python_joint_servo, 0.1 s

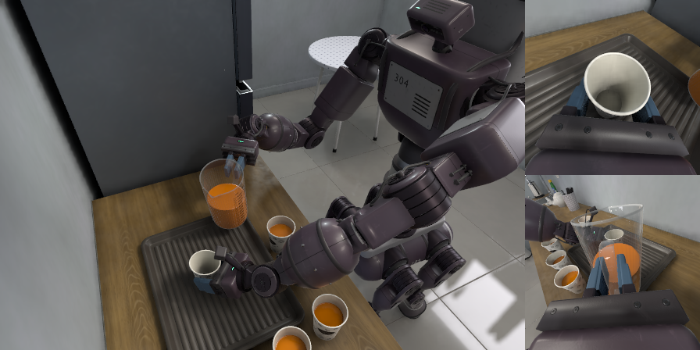R joints 36 10 -8 97 -125 52 -32, 698 -39 187, 62 76 -19, 78 -63 1, 17. L joints 86 35 -122 50 -109 -29 41, 839 148 54, 66 -67 -35, -71 -70 0, 62. Torso joints 256. Camera 916 635 777, -32 -69 -65, -91 41 0
right.servo_j([0.629, 0.175, -0.134, 1.687, -2.186, 0.904, -0.559])
right.gripper.move(0.017)
left.servo_j([1.496, 0.611, -2.127, 0.880, -1.902, -0.499, 0.723])
left.gripper.move(0.062)
torso.move(0.256)

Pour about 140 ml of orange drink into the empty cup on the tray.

right.servo_j([0.753, 0.176, -0.160, 1.569, -2.232, 1.000, -0.508])
right.gripper.move(0.000)
left.servo_j([1.492, 0.610, -2.126, 0.880, -1.902, -0.501, 0.721])
torso.move(0.257)
